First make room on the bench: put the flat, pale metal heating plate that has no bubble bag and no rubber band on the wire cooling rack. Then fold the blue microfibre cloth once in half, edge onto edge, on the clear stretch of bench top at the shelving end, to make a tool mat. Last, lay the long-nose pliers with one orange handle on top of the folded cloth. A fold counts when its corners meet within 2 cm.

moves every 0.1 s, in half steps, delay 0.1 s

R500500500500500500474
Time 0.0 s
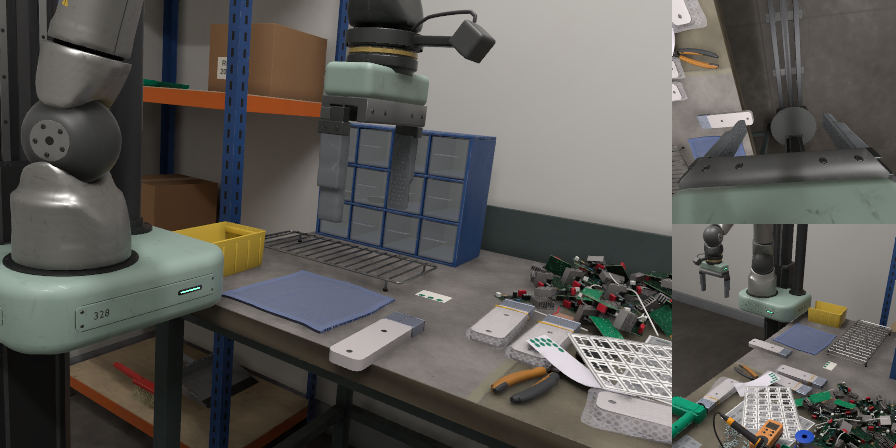C512 R508522376500600500442500418110e441423421

R502504506500494500500
R504514517500484500500
R508524531500472500500
R510534545500460500500
R513542552500452500500
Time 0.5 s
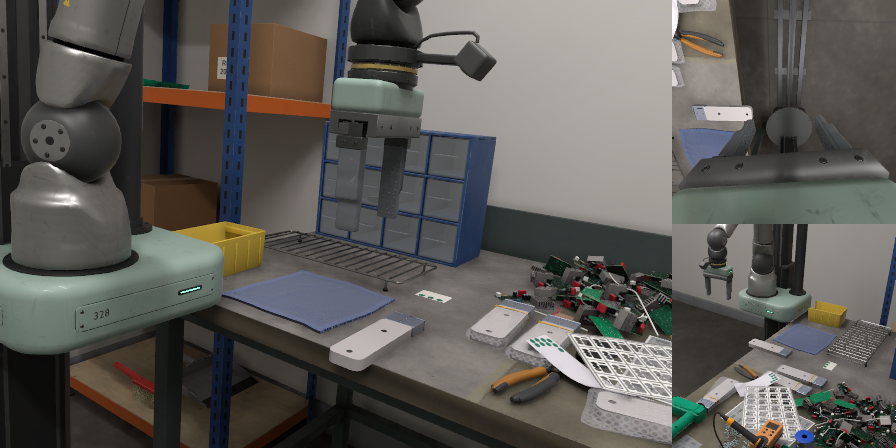C512 R510526381500600500456500410084e442424422

R514544557500448500500
R515544558500446500500
R515546558500446500500
R515546558500446500500
R513546560500446500500
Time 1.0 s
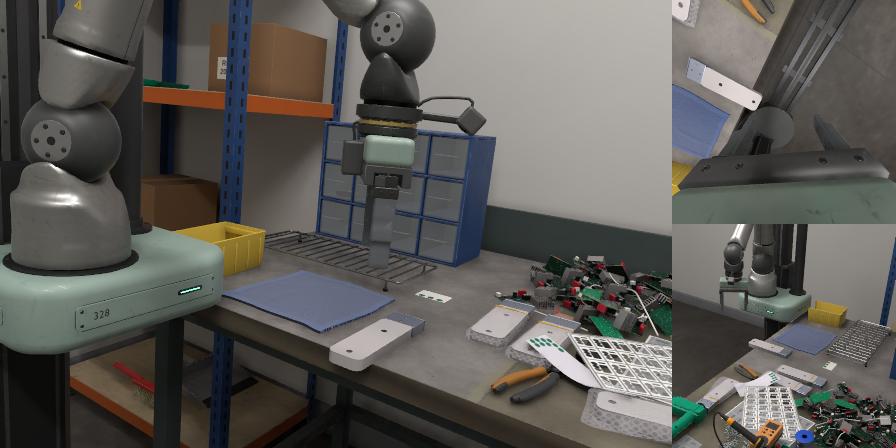C512 R514540398500600500511500401084e447425424

R515544558502448499500
R515544558502448499500
R515544558500448500500
R515546558500446500500
R514546557500446500500
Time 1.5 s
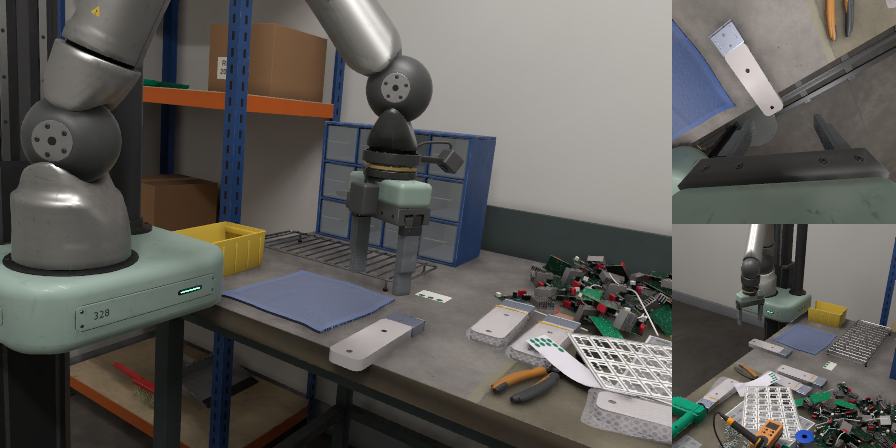C512 R517551413500600500555500416084e454428426

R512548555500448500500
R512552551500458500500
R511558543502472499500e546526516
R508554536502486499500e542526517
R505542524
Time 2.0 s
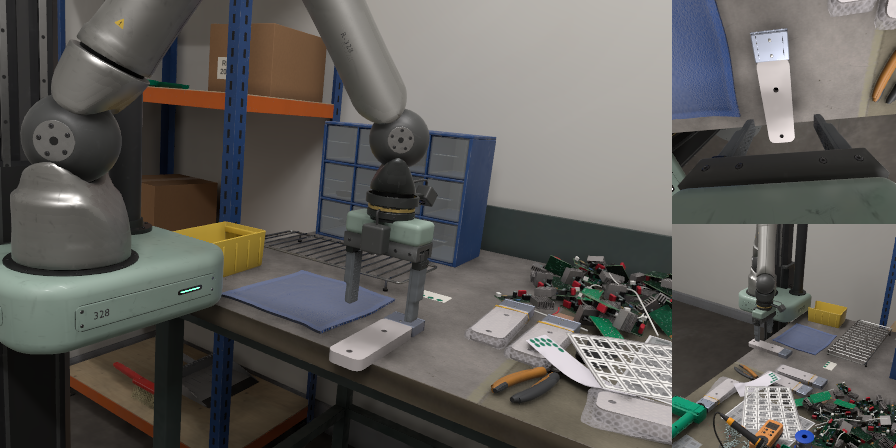C512 R521567428500600500583500444084e468435430

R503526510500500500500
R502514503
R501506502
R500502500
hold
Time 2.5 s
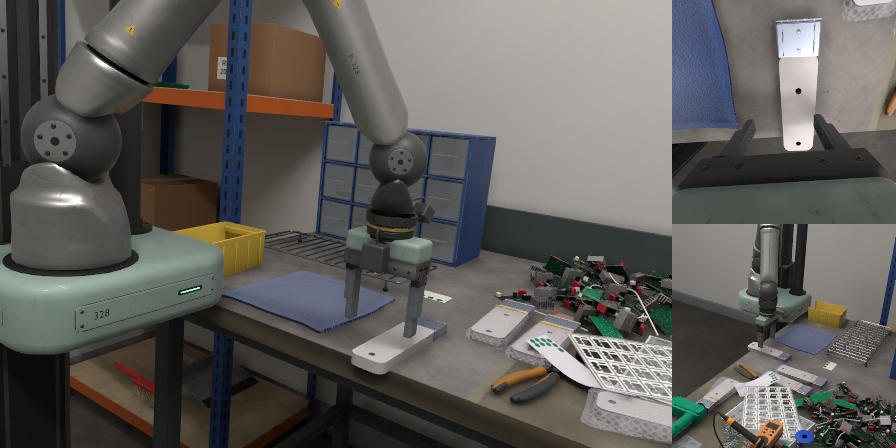C512 R521571429500600500583500444084e471438430

hold
hold
R513500501500498500500
R530500501500496500500
R550498501500496500500
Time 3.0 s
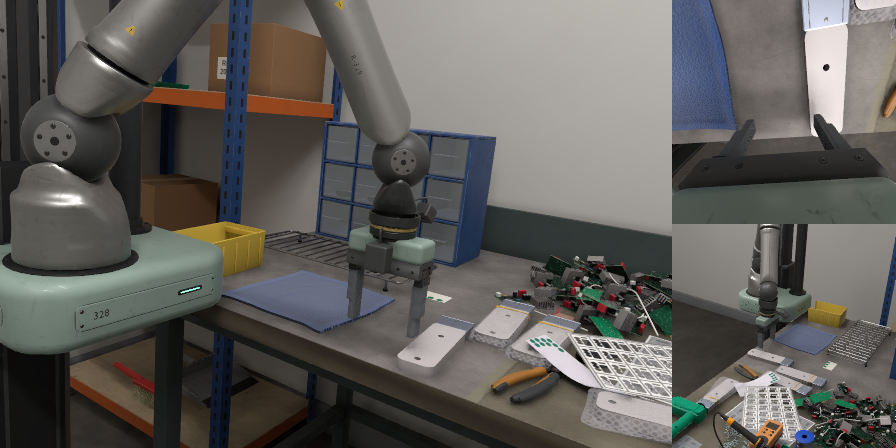C512 R523571430500600500583500445084e471438430

R562498500500494500500
R566498499500494500500
R562498500500494500500
R547498501499494498500
R532500499
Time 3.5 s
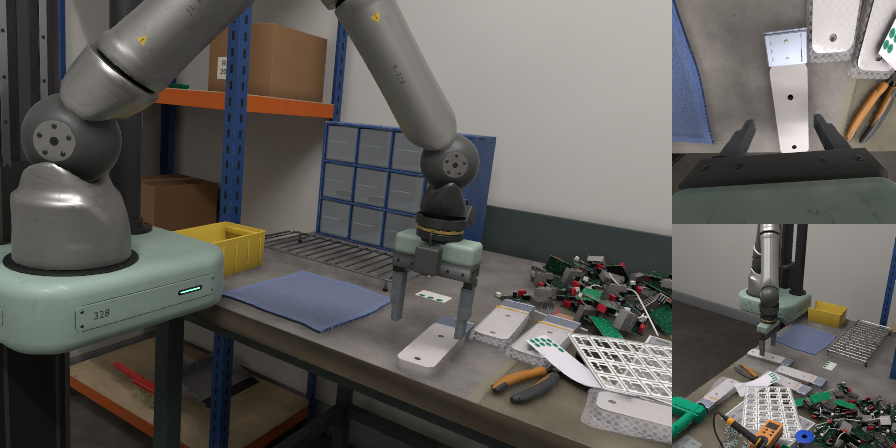C512 R539571430500600500586500450084e479444430

R516504501
R504508499
hold
hold
hold
R503516505
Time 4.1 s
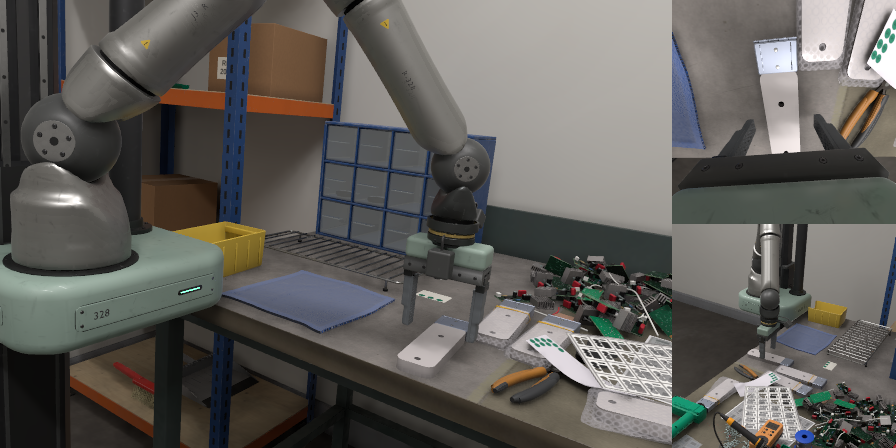C512 R542572430500600500587500450084e481446430

R505532507500502500500
R503536505
R501530502
R500520500
hold
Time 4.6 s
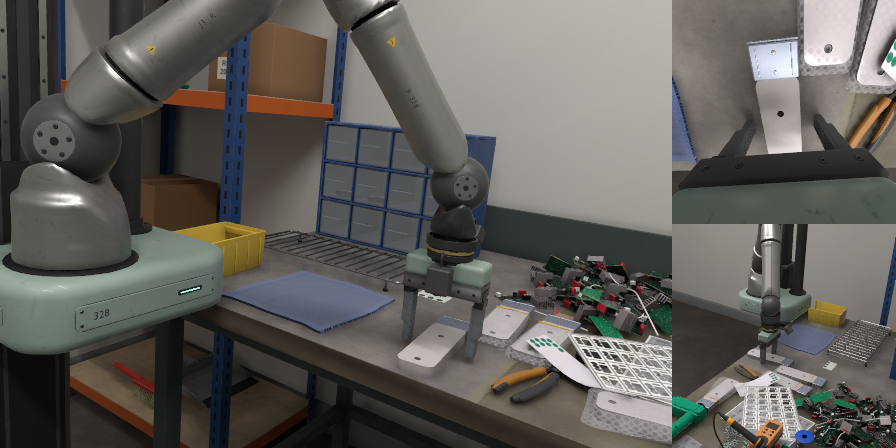C512 R543579431500600500586500449084e486451431

hold
R500500500500500500460
R500500500500500500460
R500500500500500500460
R500500500500500500460
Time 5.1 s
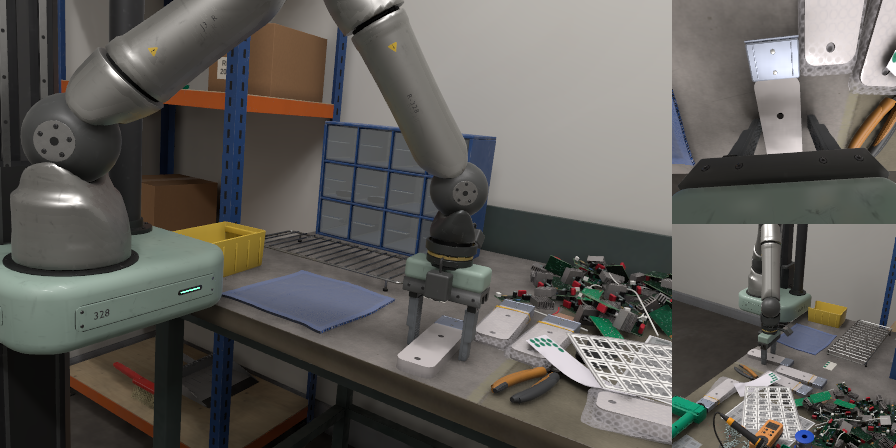C512 R543580431500600500586500449052e486451431

R500500500500500500490
R500498500500500500490
R500498500500500500490
hold
hold
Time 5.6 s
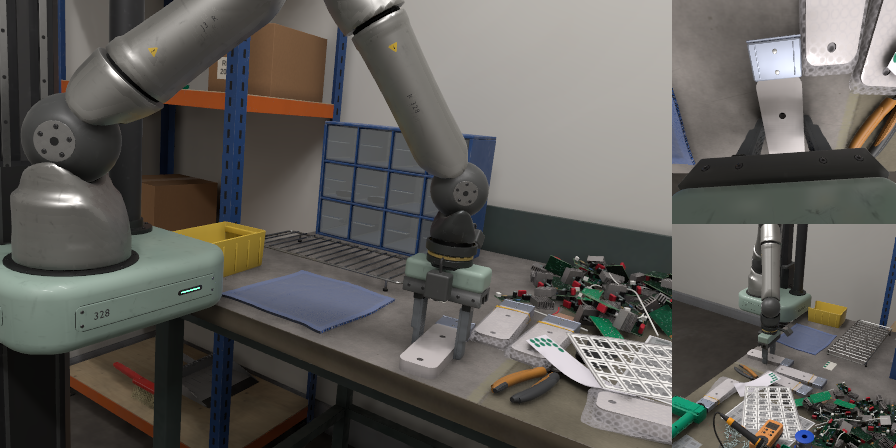C512 R543580431500600500586500449052e486451430

hold
hold
hold
hold
hold
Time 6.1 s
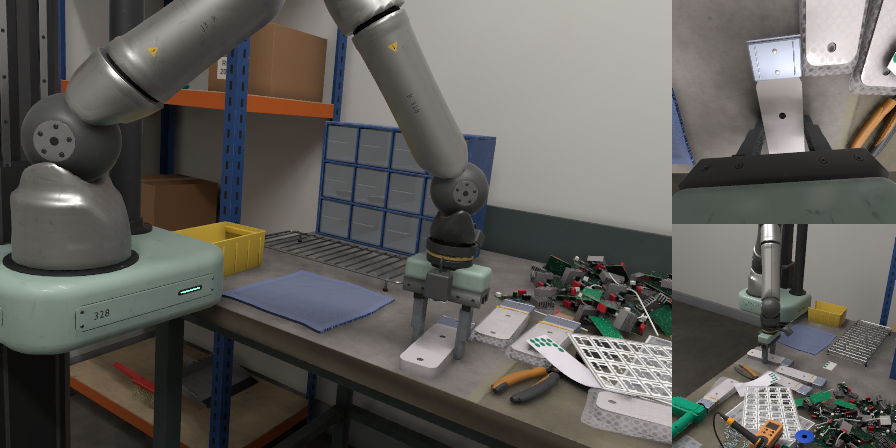C512 R543580431500600500586500449052e486451430

hold
hold
hold
R500476500500496500500
R500454503500488500500
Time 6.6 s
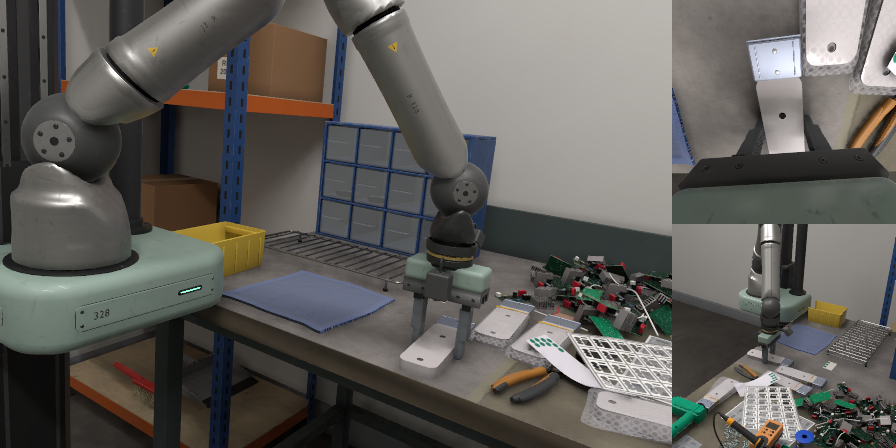C512 R543580431500600500586500450052e486451430

R496434518500478500500
R492426540500468500500
R487442568500460500500
R481470590500454500500e479484532
R479488601500454500500e486492539
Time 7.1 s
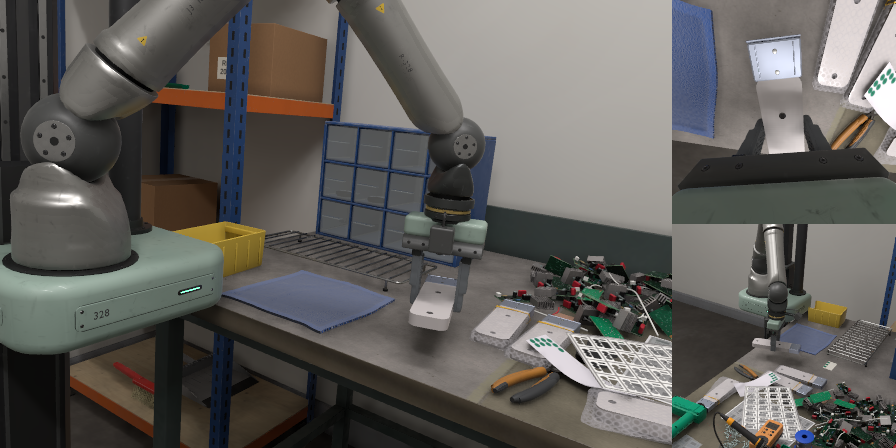C512 R541564439500600500596500472052e477442432

R479494604502456499500
R479496604503458500500
R479496604500458500500
R479494604500458500500
R479494604502458499500
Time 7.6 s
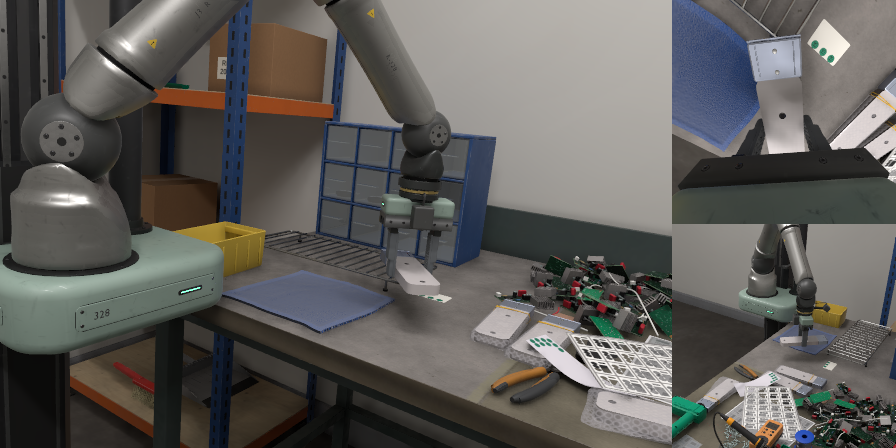C512 R535563468500600500599500515052e475442442

R479496601502458499500
R477496602501458502500
R479494604501458502500
R479494604500456500500
R477496602500456500500e502522548
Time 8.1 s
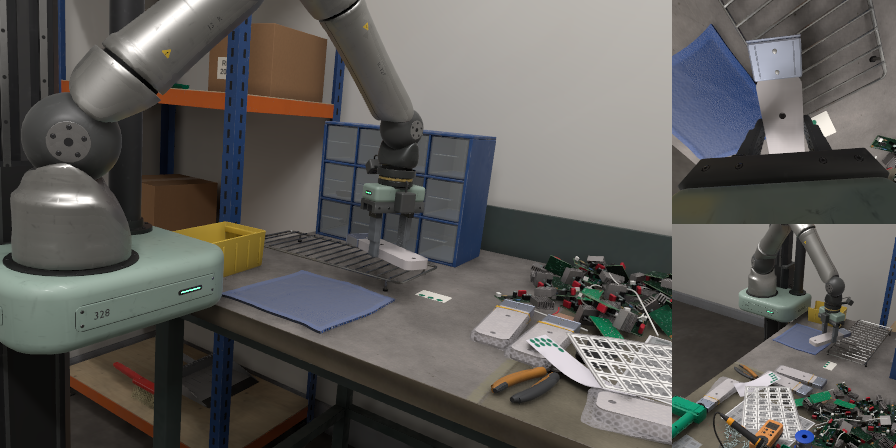C512 R529562497500600500584500554052e475445452

R479498601502458499500
R481508590502464499500
R485522572500470500500
R492534540
R498538514502496499500
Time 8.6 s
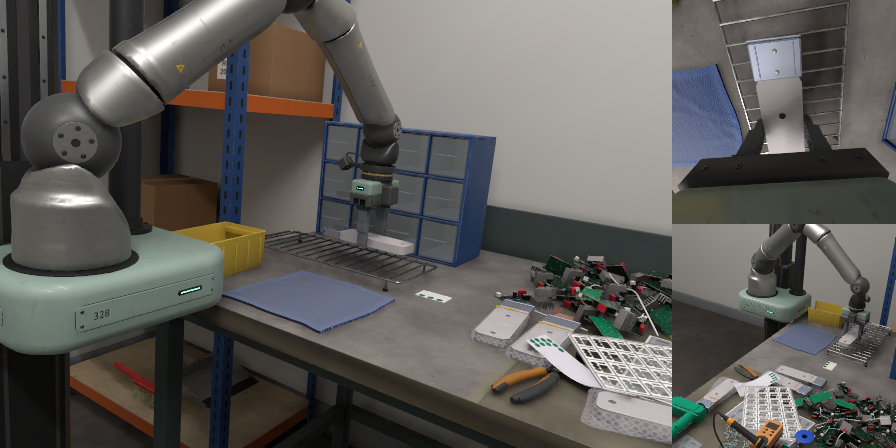C512 R523565522500600500559500581052e477453465

R500532500
R499526498
R499512498
hold
hold
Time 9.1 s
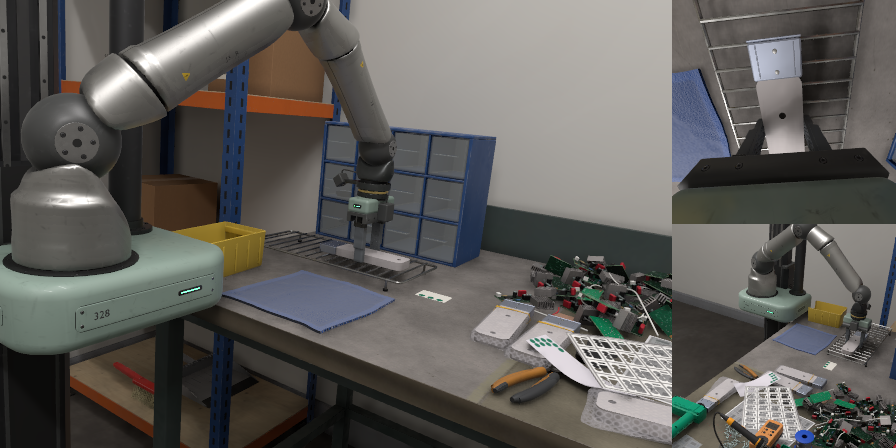C512 R522573524501600500557500582052e480458467

R502498499
hold
R500500500498500501520
hold
hold
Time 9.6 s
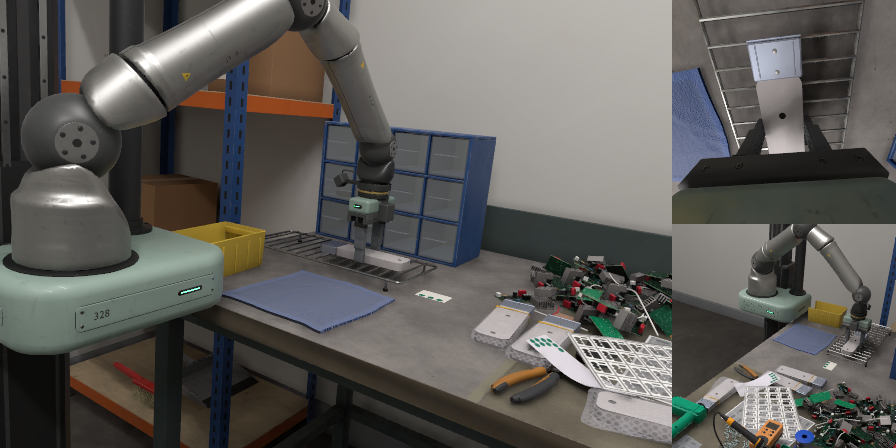C512 R523573524500600500557500582071e480458468

hold
R500498500
R500482500500506500500
R498464497500514500474
R483458487500528500500
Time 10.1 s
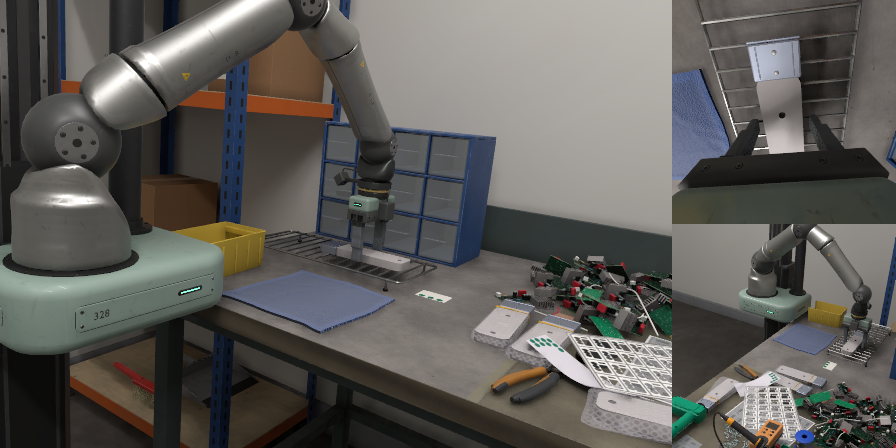C512 R523570524500600500560500580072e478456467

R468464479500542500500
R453478469500550500500
R446492462500554500500
R443496458500554500500
R441498459500554500500
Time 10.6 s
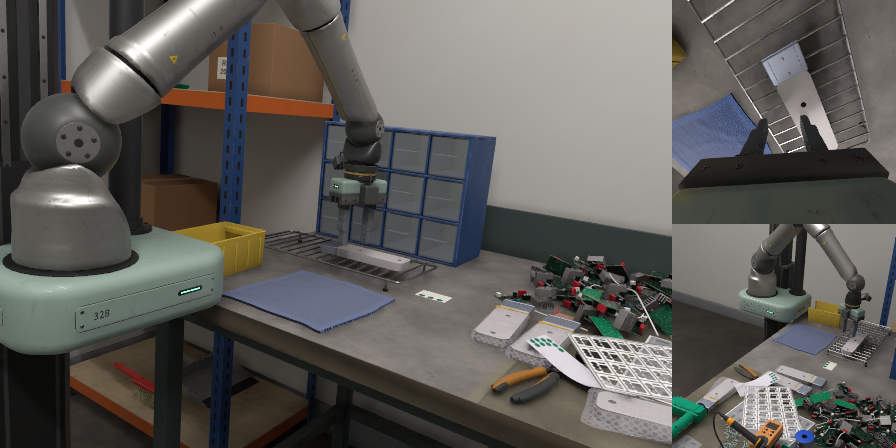C512 R513564517500600500586500551046e470446464

R441498459500556500500e450464496
R442498460500556500500e450468496
R442500460501554502500e457472494
R442506460501554502500e461476494
R438514458498556501500
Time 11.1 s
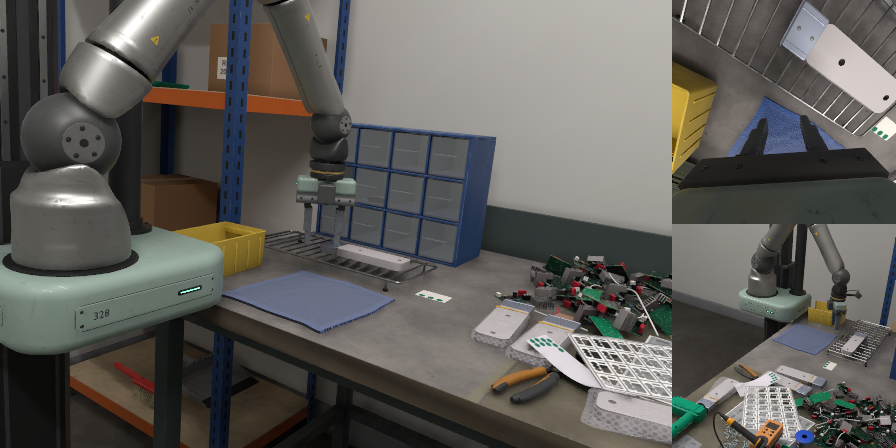C512 R495563505500600501600500495046e454435461

R436522455498556501500
R437530457500552500500
R441534459500548500500
R455528468498536501500
R470520479498524501500
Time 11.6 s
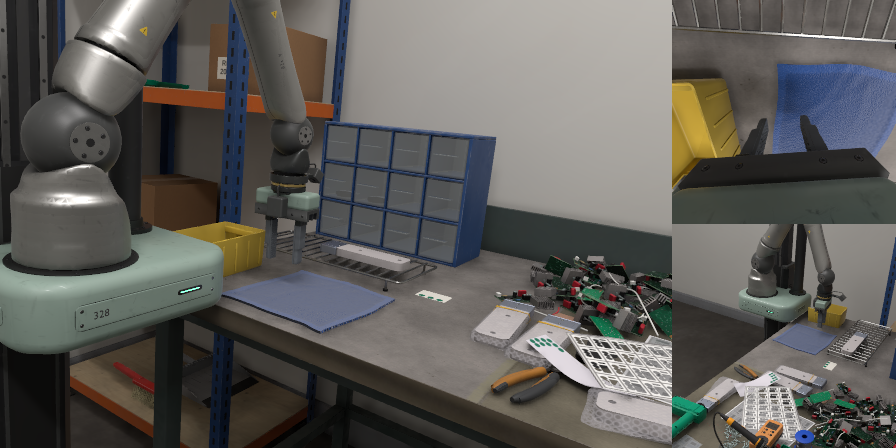C512 R480570494500600500587500451046e448432462

R486516490500512500500
R496510498
R500504500
R500502500
hold
